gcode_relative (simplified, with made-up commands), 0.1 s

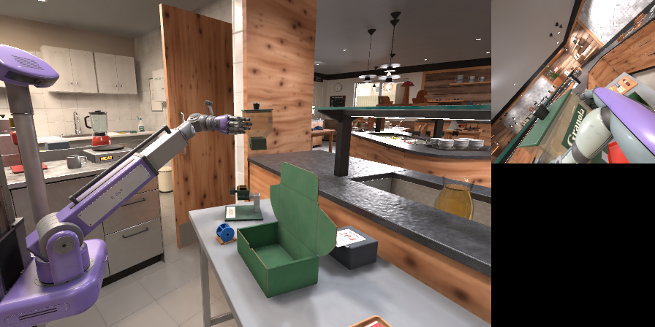R 724 52 435, 98 -20 -2, -20 -98 1, 93, tips 15 -11 122, 21 111 114, 3 109 122, -12 112 115, -29 102 98. Base. Camera 343 -913 482, 35 91 -21, 93 -36 -1

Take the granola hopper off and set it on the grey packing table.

G91 G1 X5.7 Y-20.1 Z11.9 A0.0 B0.1 C0.8 S90.7
M100 (middle) 0.6 -1.3 0.0
M100 (ring) 0.8 -1.2 -0.1
